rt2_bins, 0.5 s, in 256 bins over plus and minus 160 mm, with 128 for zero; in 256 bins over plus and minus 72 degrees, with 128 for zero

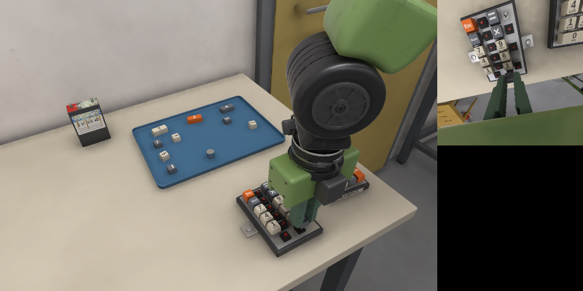R 633 121 41, 1 0 -100, -73 -68 0, 14. Base. Camera 655 434 452, 24 -72 -65, -96 -28 -5

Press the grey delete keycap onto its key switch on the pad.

0 128 128 116 128 128 129 255 128 128 128
